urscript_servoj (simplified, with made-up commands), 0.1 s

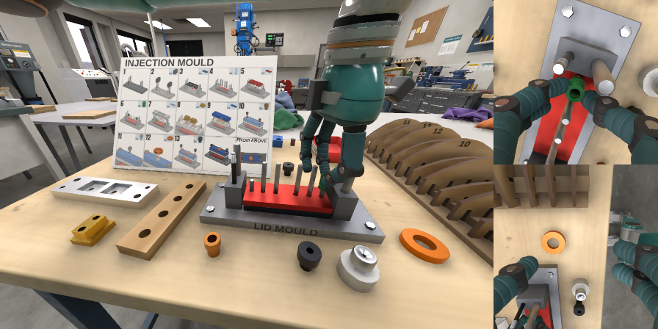R joints 76 82 -54 129 -80 92 64, 340 -254 1015, 0 1 -100, -100 -3 -1, 68, tips 0 -43 145, 12 42 146, -12 42 146. L joints 90 21 -70 88 -101 89 -81, 430 -75 934, 9 -3 -100, -96 -26 -8, 18, tips 0 13 145, 12 -13 148, -12 -31 147. Torso joints 484. Base. Head 8 28. Camera 198 13 1068, 87 12 -47, 14 -99 0
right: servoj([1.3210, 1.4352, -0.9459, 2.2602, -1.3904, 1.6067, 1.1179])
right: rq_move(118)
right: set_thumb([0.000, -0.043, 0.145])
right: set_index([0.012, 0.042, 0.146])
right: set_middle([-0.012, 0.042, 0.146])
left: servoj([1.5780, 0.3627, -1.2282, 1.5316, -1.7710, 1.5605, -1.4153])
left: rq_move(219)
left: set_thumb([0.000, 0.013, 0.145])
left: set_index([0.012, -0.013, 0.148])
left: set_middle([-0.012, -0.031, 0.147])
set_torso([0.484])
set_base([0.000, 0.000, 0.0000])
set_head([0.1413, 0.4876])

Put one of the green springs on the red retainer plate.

right: rq_move(116)
left: servoj([1.5694, 0.3600, -1.2355, 1.5297, -1.7800, 1.5519, -1.4152])
left: rq_move(248)
left: set_thumb([0.000, 0.009, 0.143])
left: set_index([0.012, -0.007, 0.145])
left: set_middle([-0.012, -0.030, 0.147])
